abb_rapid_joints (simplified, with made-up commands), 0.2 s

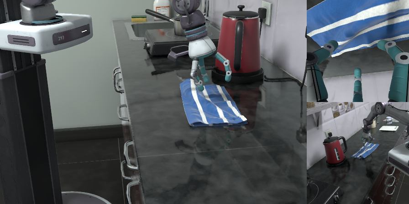R joints -5 65 66 30 -64, 605 53 78, 32 3 -95, 33 93 14, 76, tips 0 -45 123, 39 22 123, -39 22 123. Torso joints 711. Camera 948 -949 429, -43 82 -36, 89 46 -2
MoveAbsJ [-5.4,65.0,66.4,29.6,-63.9], v10, fine, tool0;
g_MoveTo 75.8;
Set_thumb [0.0,-44.7,122.9];
Set_index [38.6,22.3,123.4];
Set_middle [-38.6,22.3,123.4];
Set_torso [710.9];

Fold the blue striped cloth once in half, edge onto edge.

MoveAbsJ [-8.3,63.7,68.5,35.1,-67.6], v200, fine, tool0;
g_MoveTo 75.9;
Set_thumb [0.0,-44.9,122.9];
Set_index [39.0,22.4,123.4];
Set_middle [-38.9,22.4,123.4];
